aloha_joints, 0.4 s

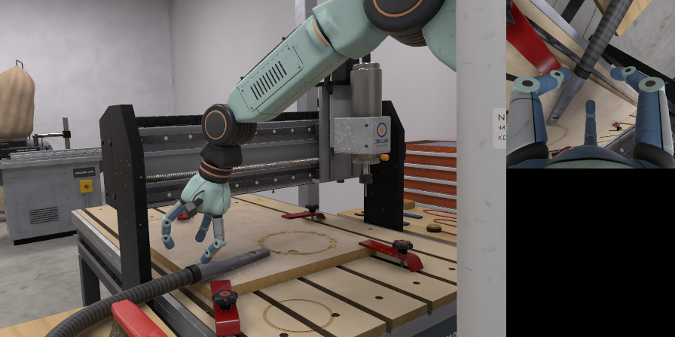R joints -62 41 79 -5 34 5, 296 618 109, 13 37 -92, 49 78 38, 68, tips 0 -42 146, 36 21 147, -36 21 147. Torso joints 285. Camera -453 334 359, 97 20 -13, 20 -98 -3
[-1.090, 0.713, 1.377, -0.080, 0.597, 0.093, 0.48, 0.000, -0.042, 0.146, 0.036, 0.021, 0.147, -0.036, 0.021, 0.147, 0.285]

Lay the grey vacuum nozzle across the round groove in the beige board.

[-1.087, 0.730, 1.368, -0.063, 0.591, 0.095, 0.48, 0.000, -0.043, 0.147, 0.037, 0.021, 0.147, -0.037, 0.021, 0.147, 0.285]
